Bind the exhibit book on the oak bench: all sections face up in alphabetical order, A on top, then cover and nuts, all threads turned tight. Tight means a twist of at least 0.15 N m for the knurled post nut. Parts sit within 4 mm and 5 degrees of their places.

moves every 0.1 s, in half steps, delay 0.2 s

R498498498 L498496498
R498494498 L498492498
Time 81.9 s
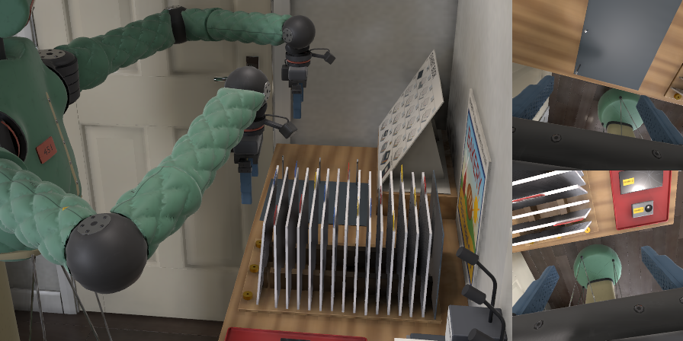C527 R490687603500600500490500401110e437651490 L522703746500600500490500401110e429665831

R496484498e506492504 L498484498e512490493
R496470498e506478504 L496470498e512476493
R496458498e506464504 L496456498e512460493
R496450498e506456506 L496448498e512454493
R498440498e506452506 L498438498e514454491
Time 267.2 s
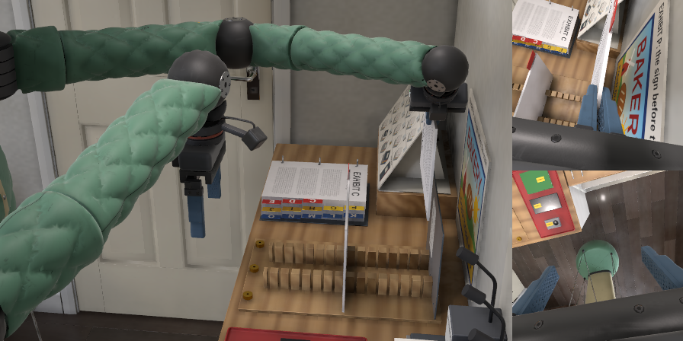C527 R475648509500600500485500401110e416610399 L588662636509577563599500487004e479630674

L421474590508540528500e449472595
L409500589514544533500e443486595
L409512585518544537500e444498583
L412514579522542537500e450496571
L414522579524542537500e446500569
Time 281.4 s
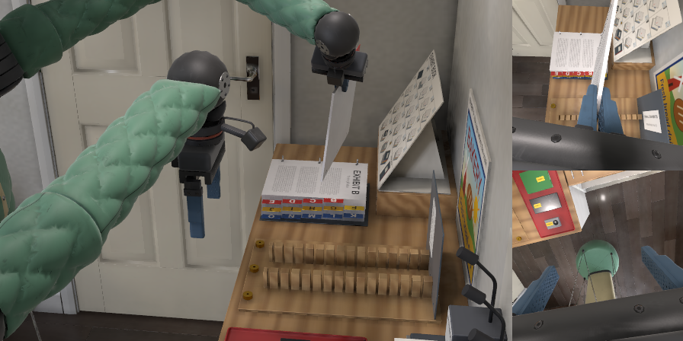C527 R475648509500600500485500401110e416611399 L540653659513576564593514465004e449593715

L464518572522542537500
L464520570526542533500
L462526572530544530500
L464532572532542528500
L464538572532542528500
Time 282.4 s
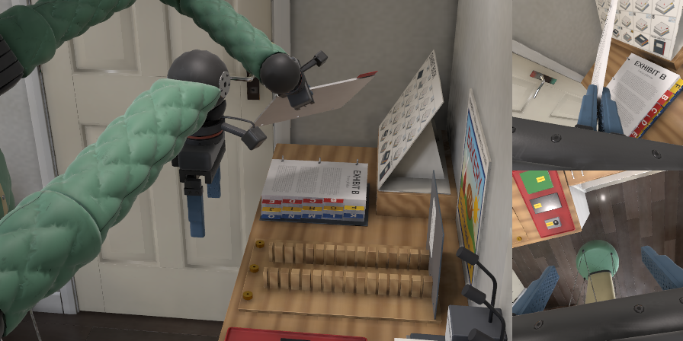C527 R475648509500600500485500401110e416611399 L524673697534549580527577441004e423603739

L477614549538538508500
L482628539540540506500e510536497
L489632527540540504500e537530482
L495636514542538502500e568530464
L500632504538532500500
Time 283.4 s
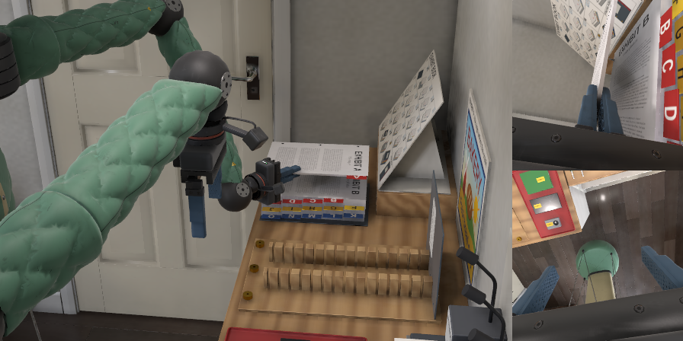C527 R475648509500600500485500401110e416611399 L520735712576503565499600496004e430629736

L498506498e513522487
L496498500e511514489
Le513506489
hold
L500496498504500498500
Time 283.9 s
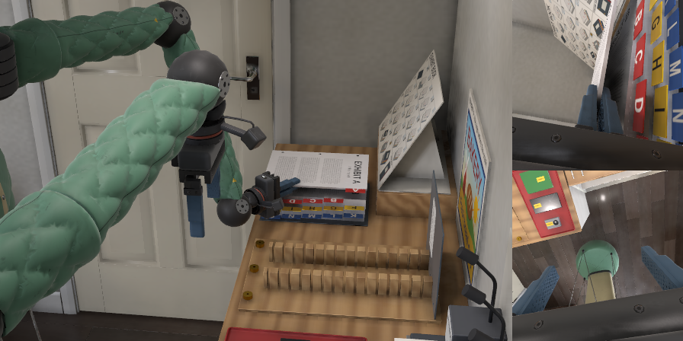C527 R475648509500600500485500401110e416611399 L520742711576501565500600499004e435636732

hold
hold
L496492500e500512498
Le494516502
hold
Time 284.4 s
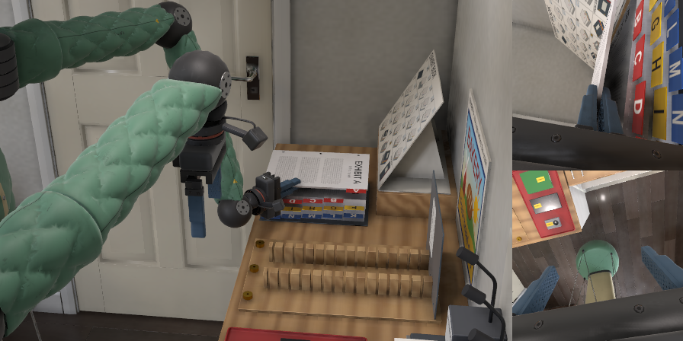C527 R475648509500600500485500401110e416611399 L520742711576500565500600500004e436636732

L500496498500498498500e500520498
L500500500e500520498
L498506500498500500500e496522500
L498504500494502500500e494514502
L498502500492500500500e490516505
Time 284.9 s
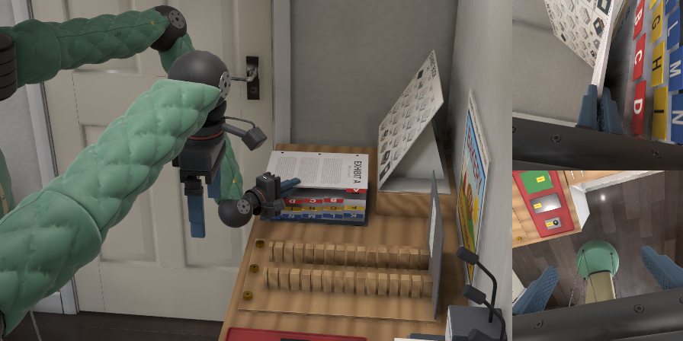C527 R475648509500600500485500401110e416611399 L520742712575501566500600499004e432639734

L498498498494500498500e490516505
L498494498496500498500e492510504
L498494500498500500500
hold
L498494498
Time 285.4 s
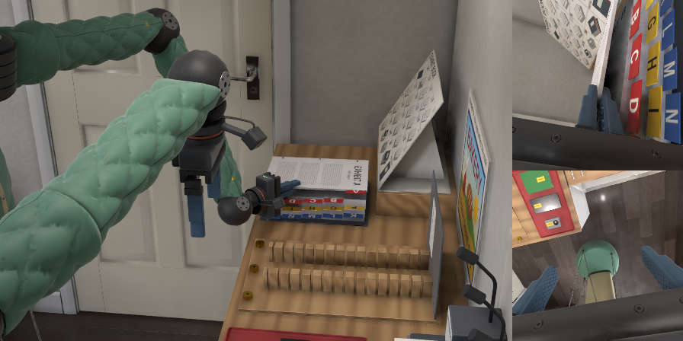C527 R475648509500600500485500401110e416611399 L520743712576506565499600492004e427642737

L498494498502500498500
hold
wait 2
L498492498
hold
hold
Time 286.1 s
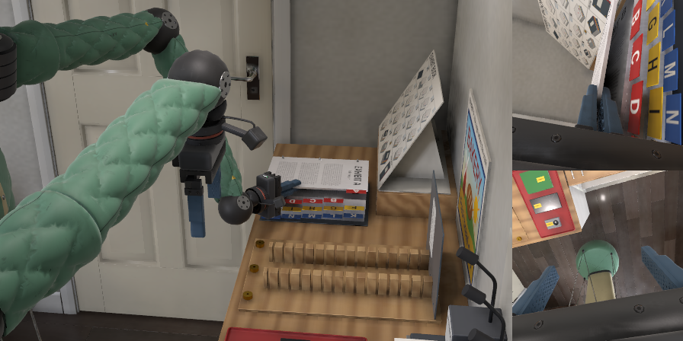C527 R475648509500600500485500401110e416611399 L520743712576506565499600492004e427642738

hold
L498496498500500500515
Le504512496
hold
hold
hold
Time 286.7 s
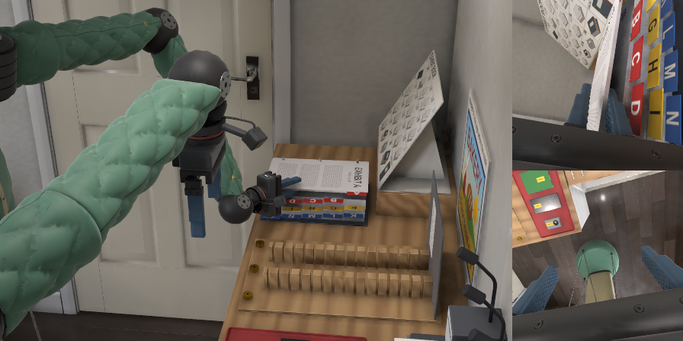C527 R475648509500600500485500401110e416611399 L520743712575507565498600491019e426642738

L496498498e502514496
L492498496498500500500e494518500
L485496491494500500500e488516505
L473492479486500501500e479512511
L458494468478500503500e473506516
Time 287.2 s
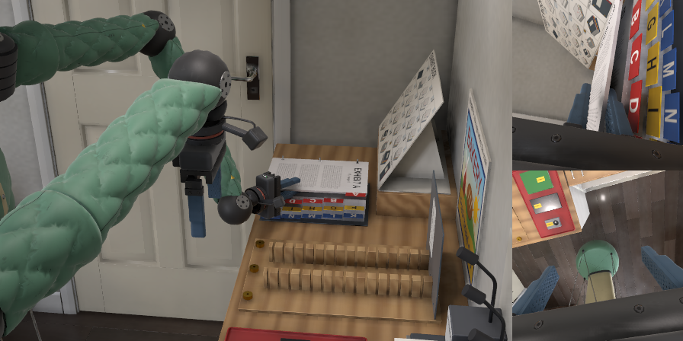C527 R475648509500600500485500401110e416611399 L519743711575507565499600490019e424644739

L450492461472500504500
L448488457468500504500
L452476463468500504500
L462458470464500506500
L479438475462498506500
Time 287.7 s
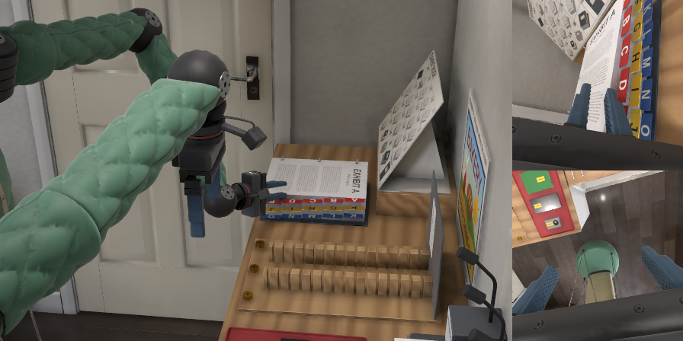C527 R475648509500600500485500401110e416611399 L509742703575524562496595469019e415643744

L499422476458492504500
L522418465456484502500
L545422449458472502500e539478486
L566428432460462500497e588488461
L582432421464454498500e619496441
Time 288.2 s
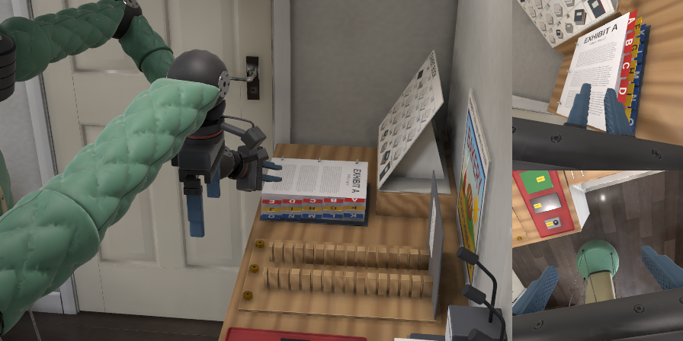C527 R475648509500600500485500401110e416611399 L508726696569547555496578437019e402636751

L584440417468450496500e626502431
L585440415469450492500e626502423
L581440415469450490500e620498419
L583438413469450486500
L583438415471450484500
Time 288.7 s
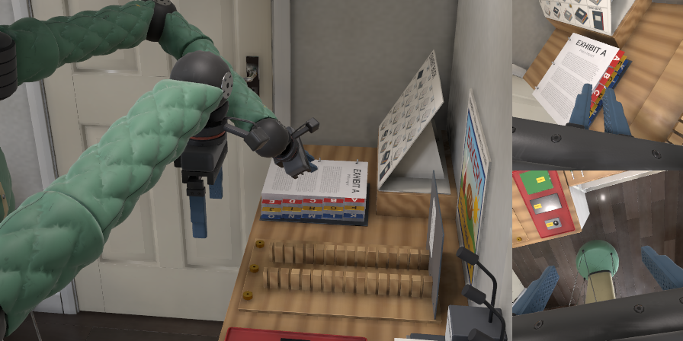C527 R475648509500600500485500401110e416611399 L529711676547564561529555421016e427634739

L583444415475452481500
L585450415477452479497e599506400
L589456413477450477500
L589468415479450475500
L589484413482450473500
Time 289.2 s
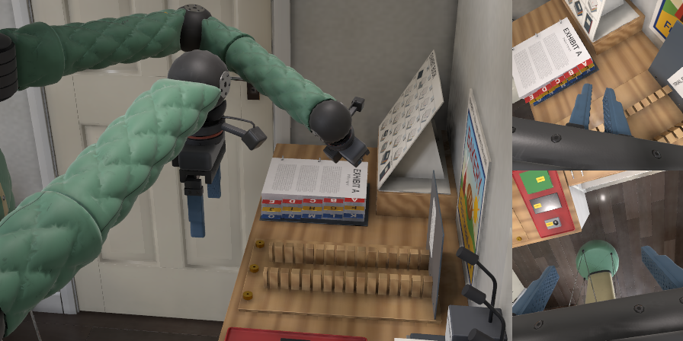C527 R475648509500600500485500401110e416611399 L552697654530573562569528433014e451634718

L591494409487448475500e588530359
L593504409491448476500e587528341
L597512405495452480500e584524323
L595518407497462486500
L582514419500472492500
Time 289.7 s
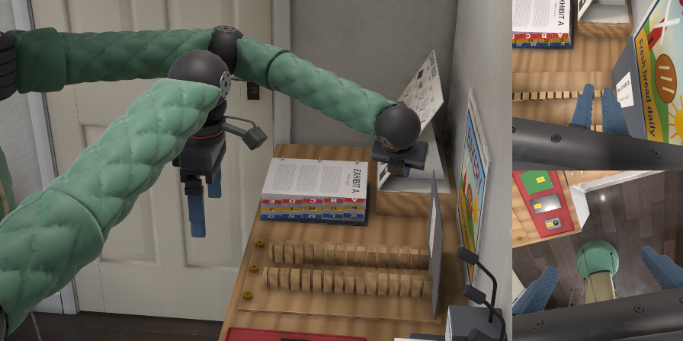C527 R475648509500600500485500401110e416611399 L576695632516577562595505470013e472639688

L557508445500484496500
L531504472
L512498493
hold
hold
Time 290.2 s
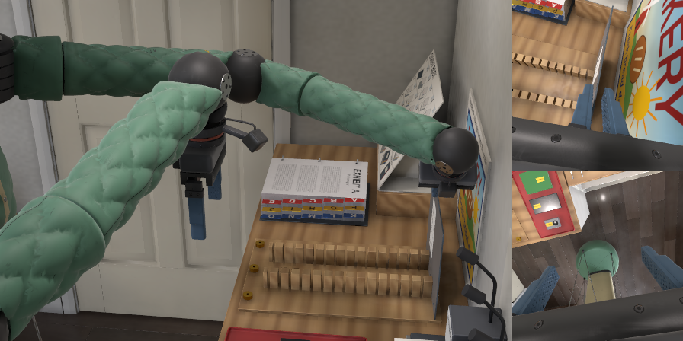C527 R475648508500600500485500401110e416611399 L592699616508577564599500488013e483643656

hold
L500500500
hold
L498500500
L498504502
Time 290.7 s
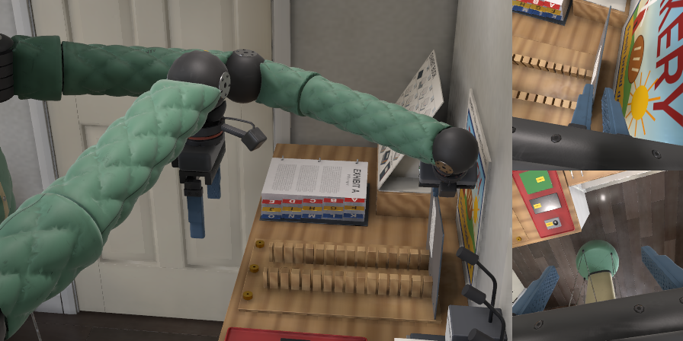C527 R475648509500600500485500401110e416611399 L592699616509577564599500487013e483643655

L498516502
L498528502
L498544502e506528456
L500554502e505528452
L498552502
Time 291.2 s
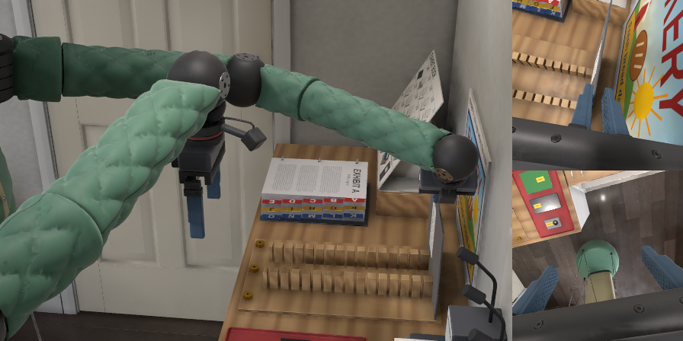C527 R475648509500600500485500401110e416611399 L592704616509577564599500487013e483645654

L496542502
L496528502500500500500
L496514502
hold
L498498502
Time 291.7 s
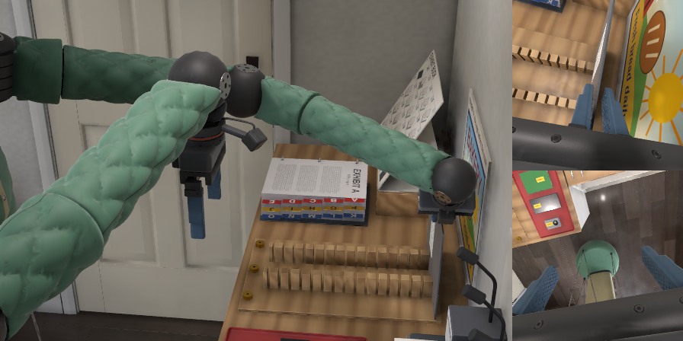C527 R475648509500600500485500401110e416611399 L593715616508576564599500487013e483650652

L498498500500500500487
hold
hold
hold
hold
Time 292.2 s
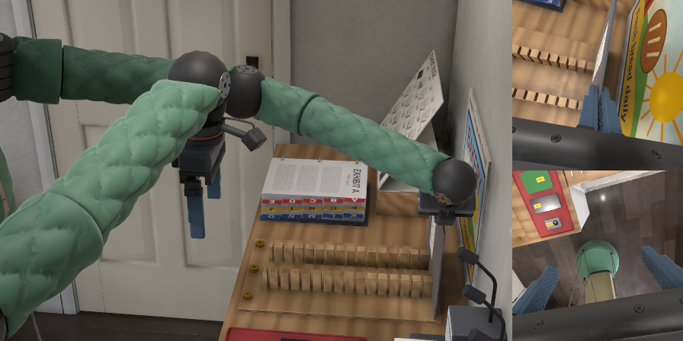C527 R475648509500600500485500401110e416611399 L593715616508576564599501487003e483650651

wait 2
L496480502
L496456502
L498422504
L496398508e509456489
L488392529500506502500e503454518
L475404553502512506500e493460546
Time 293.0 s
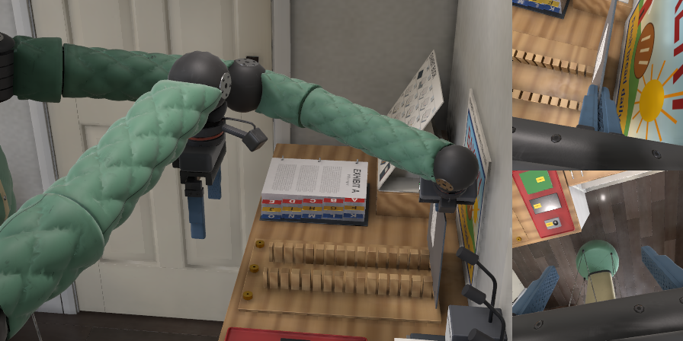C527 R475648509500600500485500401110e416611399 L593706616508577564599501487003e483647653

L450442583505522514500e479472583
L429470600507532520500
L412494611510538530500
L406502611514542535500
L406512605518542537500e447490597
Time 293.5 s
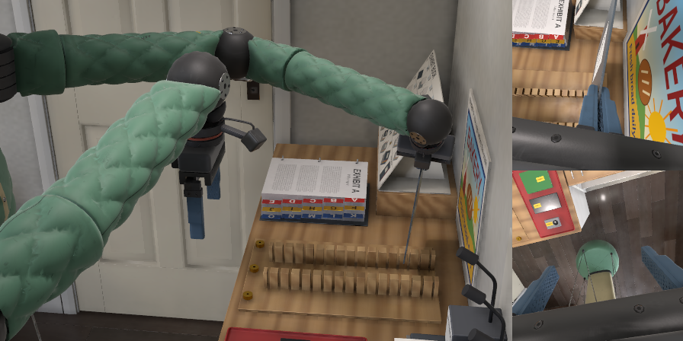C527 R475648509500600500485500401110e416611399 L582689633513575564594511469003e478636675

L406516605522542537500e445486591
L408520603524542537500e444490583
L410528605528542535500e444492577
L414532605530542530500e444492571
L414536607532542530500
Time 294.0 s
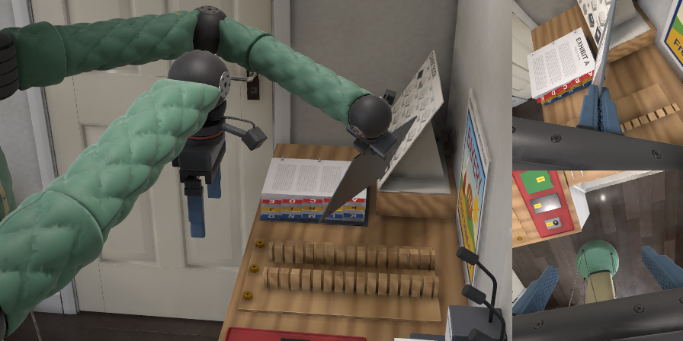C527 R475648509500600500485500401110e416611399 L559694660516568572568545442003e461632706

L416538605533542526500
L416542603535542524500
L416548603537542522500e427502562
L417552601539542520500e425504558
L423556594541542514500e427510552
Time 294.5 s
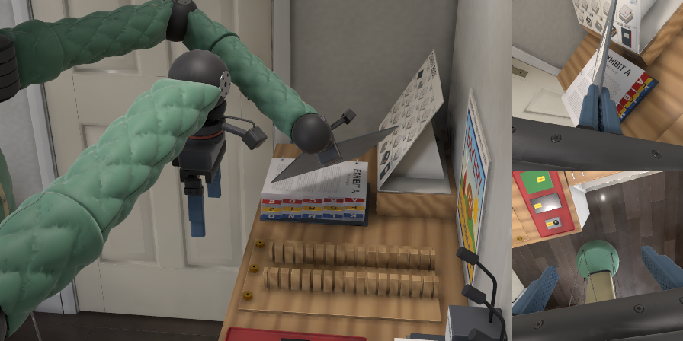C527 R475648509500600500485500401110e416612399 L538704687532551580531575441003e441631728

L429560584541540512500e430516546
L444564567541540510500e444528533
L460564546540540506500e461536520
L477570527544540502500e482550505
L491570511544534500500e509552489
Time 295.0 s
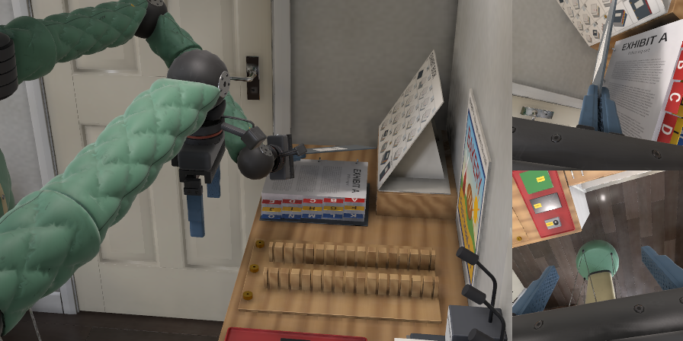C527 R475648509500600500485500401110e416611399 L522720709558527577503594465003e420633743

L496572500540526498500e533556474
L500564496532516496500e535556472
L498548496522508497500e531548474
L498526498510502497500
L498508498504500498500
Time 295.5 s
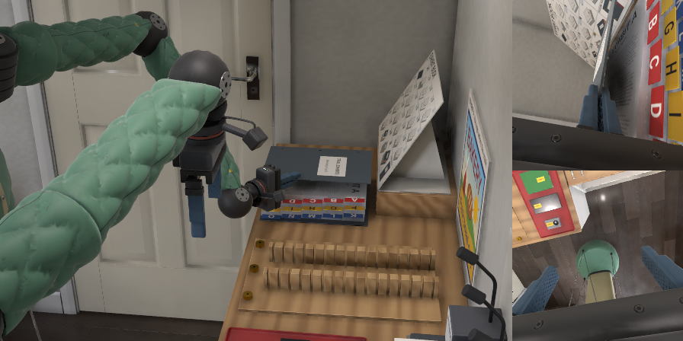C527 R475648509500600500485500401110e416611399 L520738712575502566499600498003e419645742

hold
hold
hold
hold
hold
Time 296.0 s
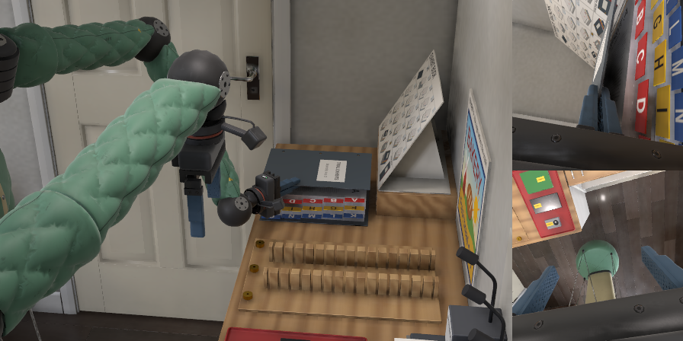C527 R475648509500600500485500401110e416611399 L520741712576500565499600500003e421648741

L498494498502500498500
L498494498
hold
L498496498
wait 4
L496496500
L496500500500500498500
L496504500498500498500
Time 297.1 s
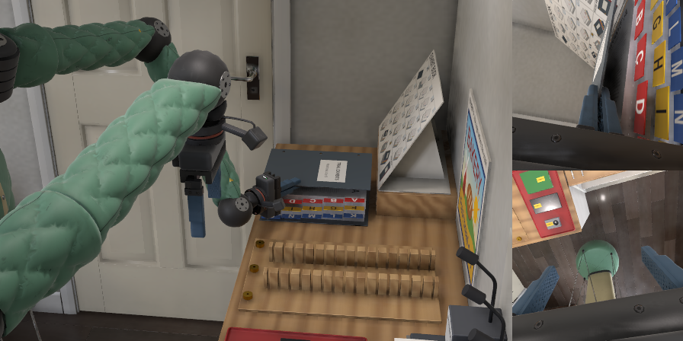C527 R475648509500600500485500401110e416611399 L520741711576500565500600500003e421648740

L496506500496500500500
L496504500494500500500
L498500500492500500500
L498494498492500500500
L498488498494500500500
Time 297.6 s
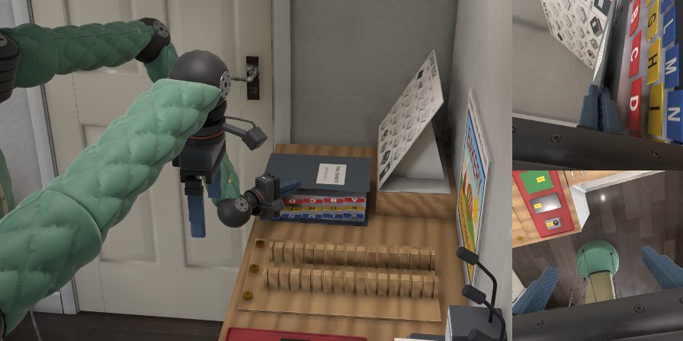C527 R475648509500600500485500401110e416611399 L520744712576503565499600496003e420649740

hold
hold
hold
L498496500500500498511
hold
L498496498
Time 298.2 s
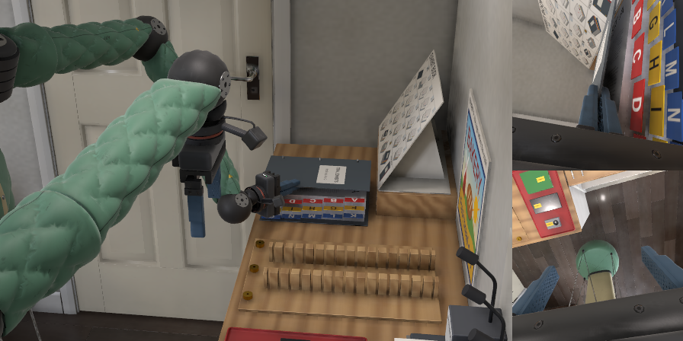C527 R475648509500600500485500401110e416611399 L520743712576507565498600491003e419648742

L498496498502500500500
hold
hold
L496496498
L490496493496500500500
L481494485490500501500
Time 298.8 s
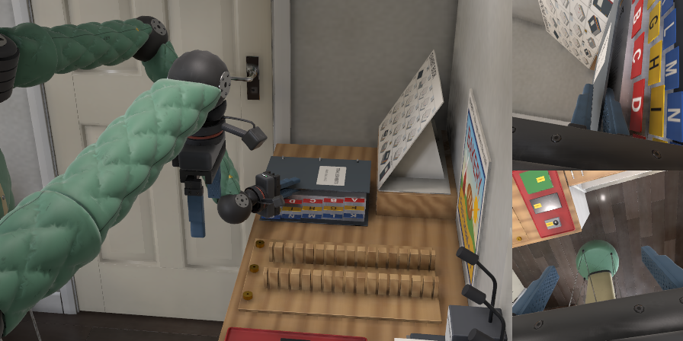C527 R475648509500600500485500401110e416611399 L520743712576507565499600492014e419648742

L467494474482500503500
L454494462476500503500
L448492459472500504500
L448488459468500504500e477482515
L456472466468500506500
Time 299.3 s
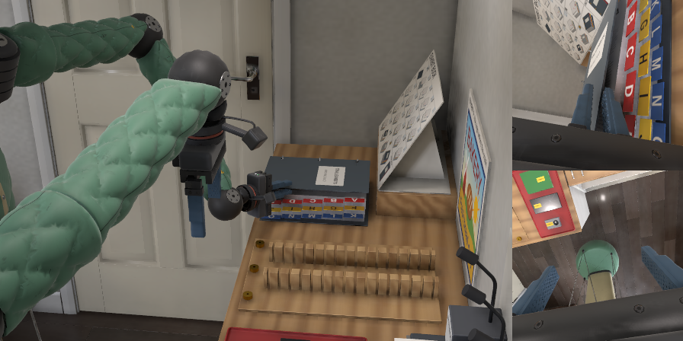C527 R475648509500600500485500401110e416611399 L512743706575517564497597478014e415647744

L465458474466498506503
L475454479464486508500
L481458481461474510509
L482474473455456515500
L480494467451442519509
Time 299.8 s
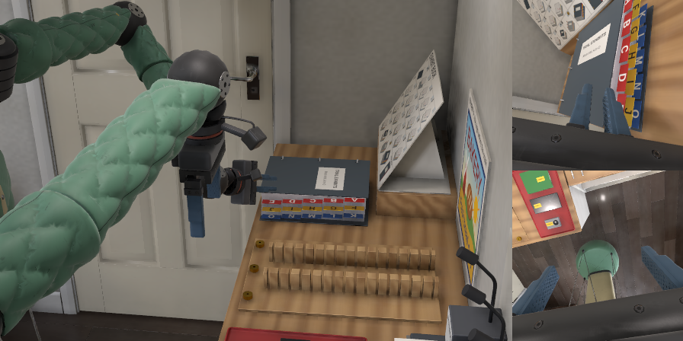C527 R475648509500600500485500401110e416611399 L504735699570540559494586450022e405640750

L479504455449434521500e559498475
L477506451447434521505
L477506447443434519500
L477510443441436517500
L481518439439440513500
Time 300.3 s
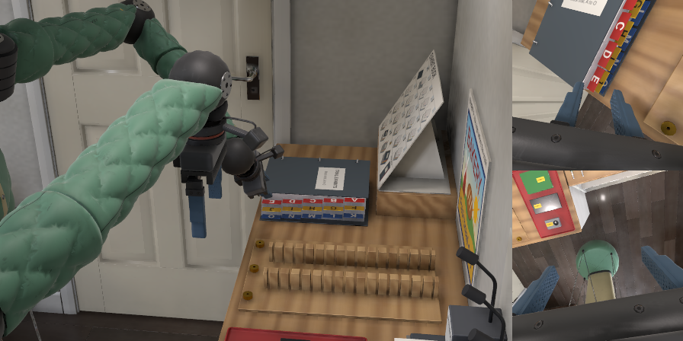C527 R475648509500600500485500401110e416611399 L498735690528576559517556419037e411638747

L482528437436442510500
L486544437438446503500
L491552438444454501500
L493550452458468498500e506512496
L494540464472480498500
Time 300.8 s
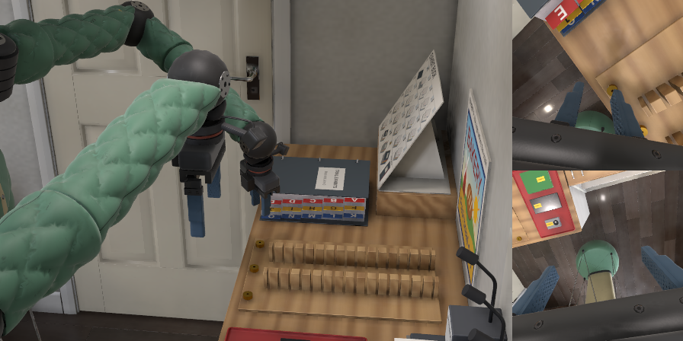C527 R475648509500600500485500401110e416611399 L494743674500598517557514419037e411639747

L497520482
L496506492
L498498498498500500500
hold
hold
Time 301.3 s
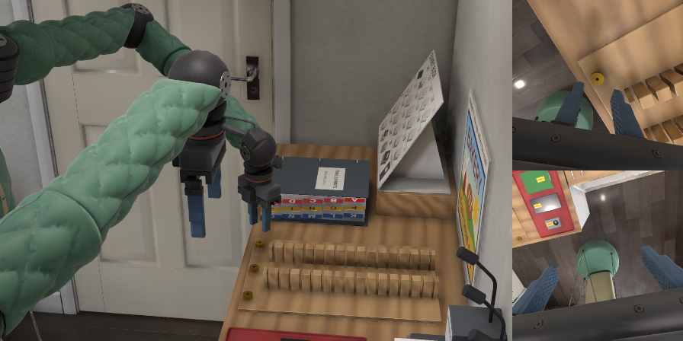C527 R475648509500600500485500401110e416611399 L494750668500600501566501425037e410641747

hold
L498496498
L498502498
L498512498
L496528498
L496544498
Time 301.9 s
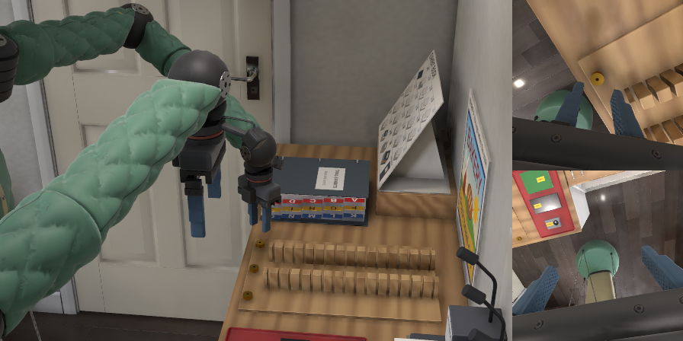C527 R475648509500600500485500401110e416611399 L494751668500600500566500425037e410641747

L496550498
L496546498
L498532498
L498518500
L498504500
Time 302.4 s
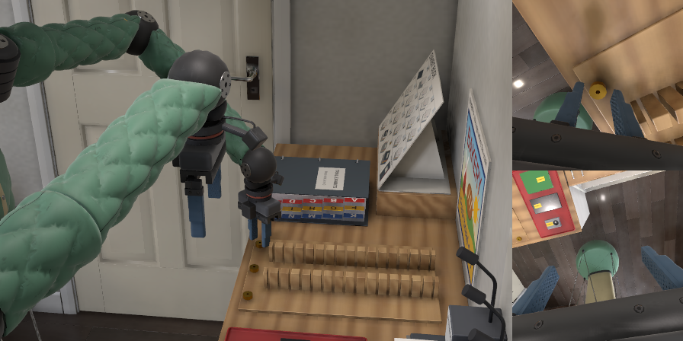C527 R475648509500600500485500401110e416611399 L493762668499600500566500425037e413645745

hold
hold
hold
L498496498500500500463
hold
hold
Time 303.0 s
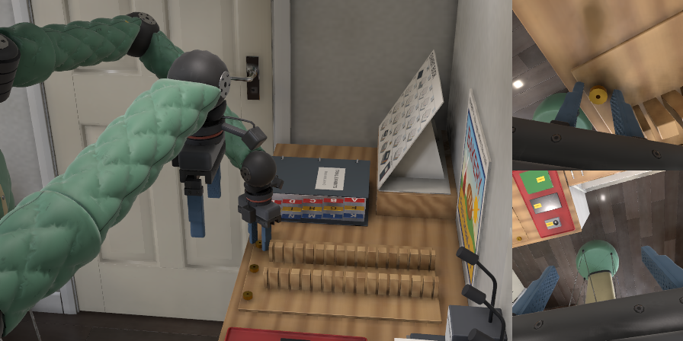C527 R475648509500600500485500401110e416611399 L493764668500600500566500425037e414646745

hold
L498494498
L498480498
L498460500
L498430502502496498500
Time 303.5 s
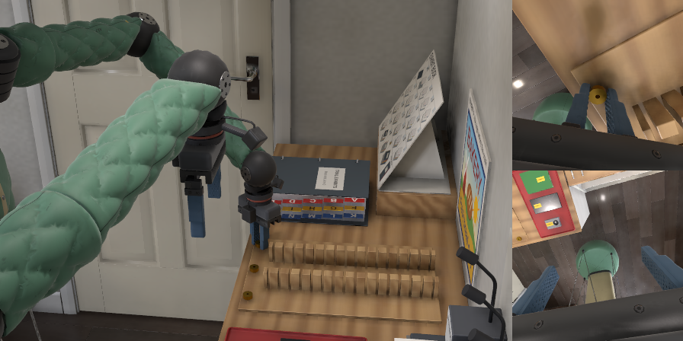C527 R475648509500600500485500401110e416611399 L493764668499600500566500425022e414646745

L501408510500488498500
L504404534500472500500e475468515
L510416566500452502500e469466518
L518436603500432500500
L523454633500420500500
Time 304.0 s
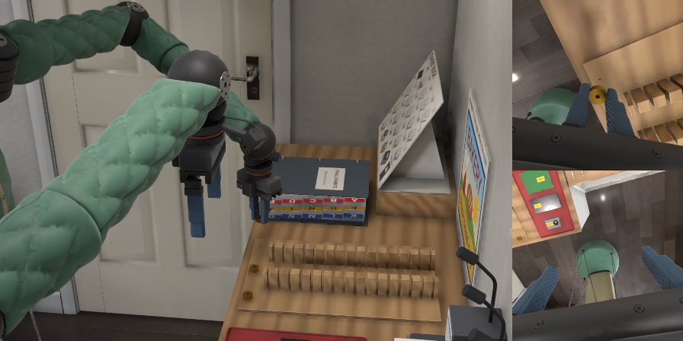C527 R475648509500600500485500401110e416611399 L494745673500600500576500435022e407640749

L526470645500416500500
L526478649500412500500
L526486651502412500500
L526492653502410500500
L528494653502410498500
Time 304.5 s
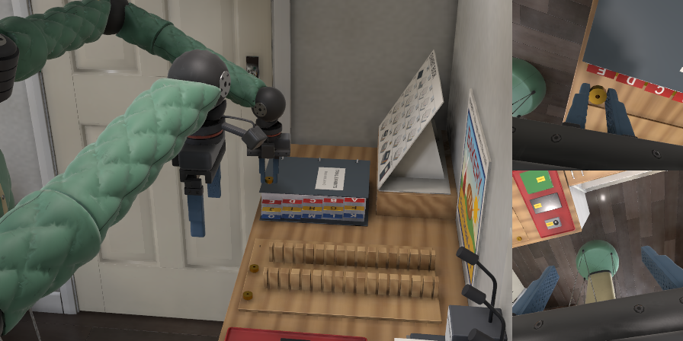C527 R475648509500600500485500401110e416611399 L501736707500600499600500501022e394634754

L526494649502414498500
L524494647502422498500e520504495
L521496633502434500500e528502492
L518494605502452500500e532506490
L512496565502474500500
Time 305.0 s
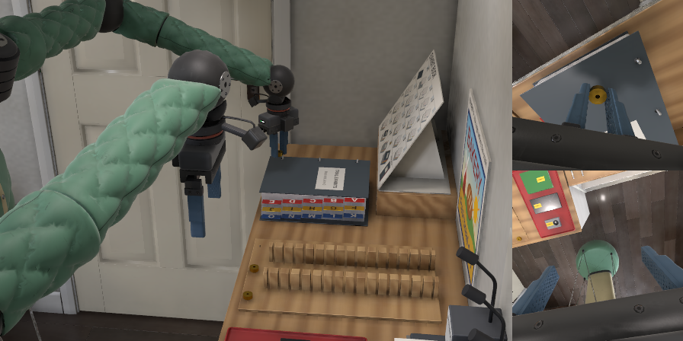C527 R475648509500600500485500401110e416611399 L508736746500600500572500569022e390632756

L506496532
hold
hold
hold
hold
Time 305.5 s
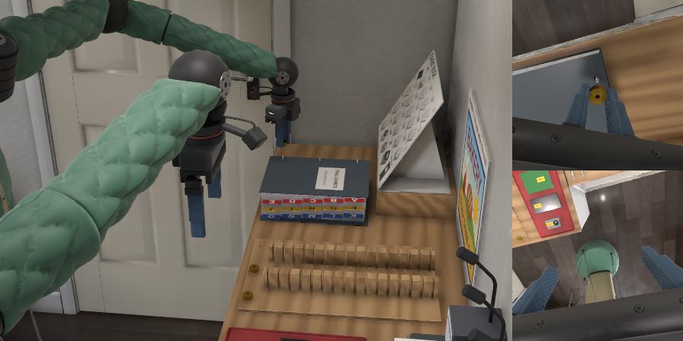C527 R475648509500600500485500401110e416612398 L511736759500600500559500581022e393633755

hold
L498500498
L496504498
L496512498
L496518498
L496520498
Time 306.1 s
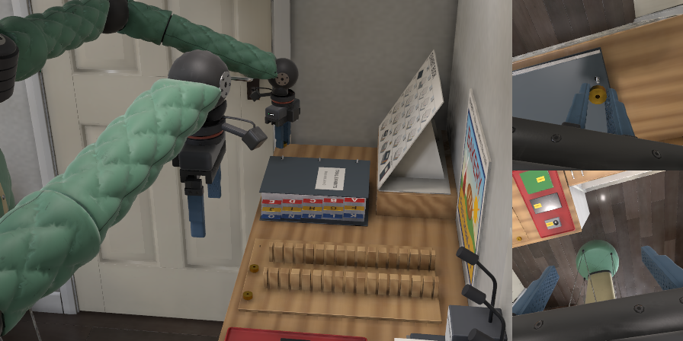C527 R475648509500600500485500401110e416612399 L511737759500600500559500580022e393633755

L496520500
L498514500
L498512500
L496508498
L496508498
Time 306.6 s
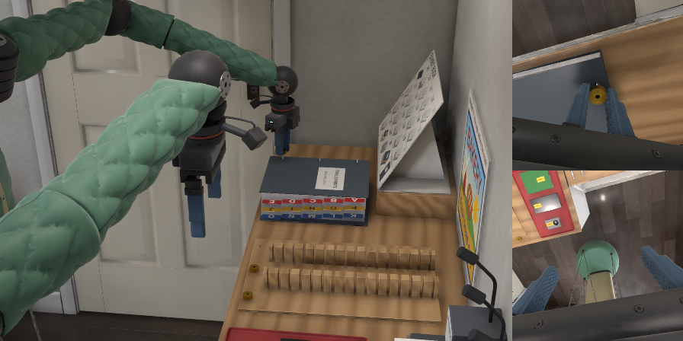C527 R475648509500600500485500401110e416612399 L511743759500600500559500580022e395634754

L498506498
L498508498
L498504498
L498500498
hold
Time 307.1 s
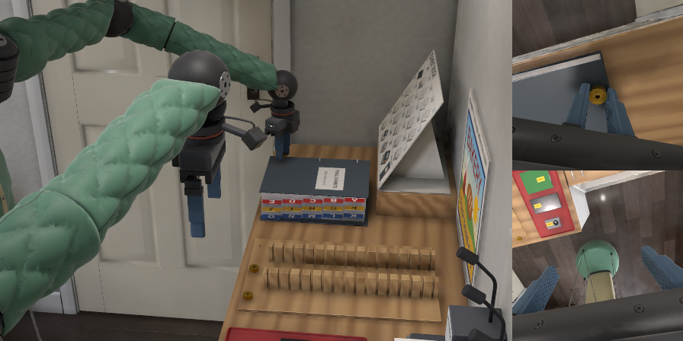C527 R475648509500600500485500401110e416612399 L511746759500600500559500580022e396635754

L496498498
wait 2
L498498498500532500500
L498498498500568500500
L498498498500596500500
L498498498500608500500
L498498498500614500500
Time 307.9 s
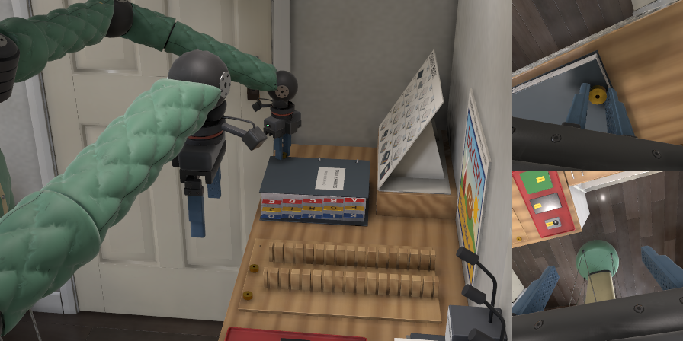C527 R475648509500600500485500401110e416612399 L511746759500600500576500565022e396635754

L498498498500618500500
L498498498500618500500e522504493
L500498498500616500500
L500498498500616500500
L500498498500616500500
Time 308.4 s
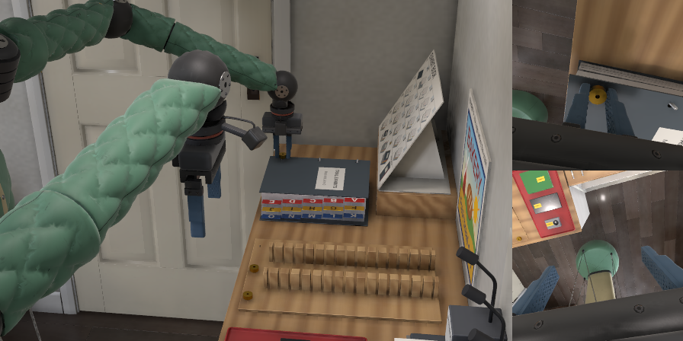C527 R475648509500600500485500401110e416611399 L511746759500600500596500473022e395636754

L498498498500616500500
L498498498500616500500
L498498498500618500500
L500498498502616500500e522506493
L500498498502616500500
